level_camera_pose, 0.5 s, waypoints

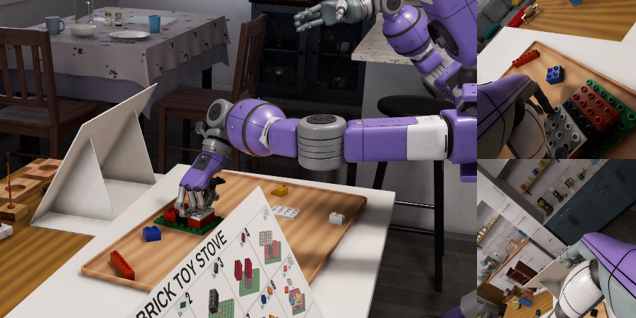R 210 263 1831, -53 20 -82, -82 12 56, 96, tips 15 -12 123, 21 106 124, 4 106 125, -13 107 122. L -71 646 1461, 9 99 4, 61 -9 79, 35, tips 15 -13 109, 16 -79 108, 7 -45 63, -11 -43 56. Base. Camera 680, 1 33 94, 100 -3 0
R552566708447520418418512556096t500500500i500500500m500500500r500500500 L482661615509599504561491579035t500500500i500500500m500500500r500500500 B500500500

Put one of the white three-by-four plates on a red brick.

R552566708447521418418512556096 L483665615507600499562497579019t501488499i501511500
